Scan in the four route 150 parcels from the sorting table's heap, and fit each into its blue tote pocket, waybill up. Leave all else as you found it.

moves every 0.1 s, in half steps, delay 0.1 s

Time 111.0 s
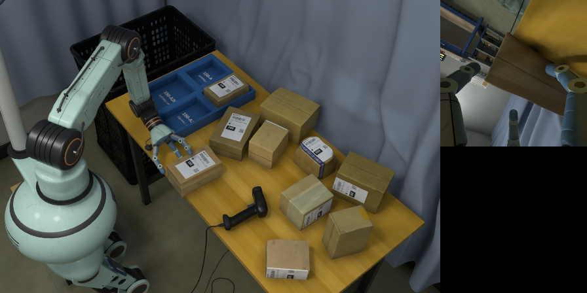C549 R460847533554544428580500560118t500432647i557534647m441534647e422735559

hold
R501488497501500502500
R501476497502502503500t500494500i506503500m495503500
R505466497511502509500t500489500i509505500m491505500
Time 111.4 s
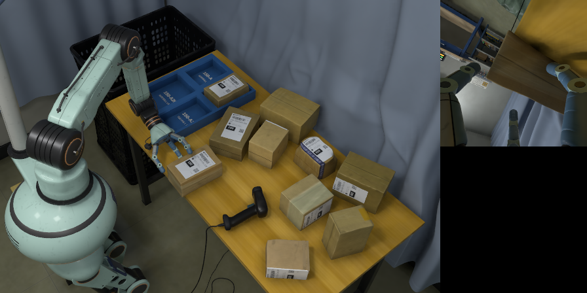C549 R460846533554545428580500560119t500432647i558534647m441534647e422734559

R512458492518502517500
R518454488528502524500t500495500
R522456486537502533500
R524460482540504538500
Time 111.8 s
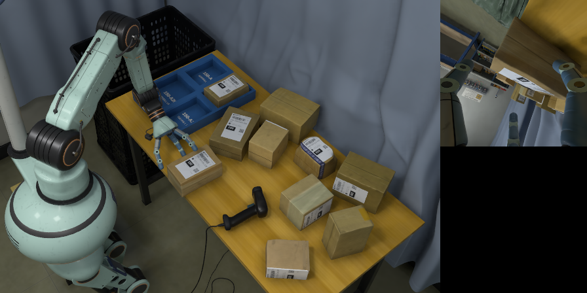C549 R463837531545564437581501559140t500422647i567539647m432539647e425717551

R524468482540504538500
R522472483536504536500
R520476484534504533500
R520478487533504531500
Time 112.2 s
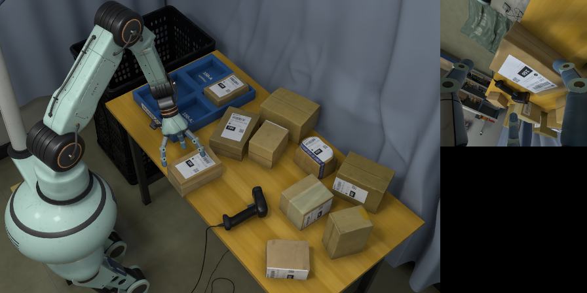C549 R467831528522588459581506558140t500422647i567539647m432539647e431697531

R517478486529502529500
R517482489527502525500
R515486490523502520500
R510490493516500516500
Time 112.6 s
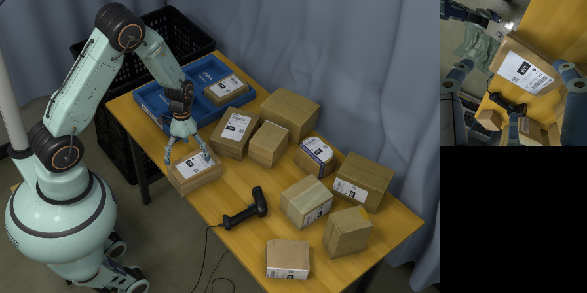C549 R470827526503598479581509557140t500422647i567539647m432539647e435689516

R505494497509500511500
R502496499
hold
hold
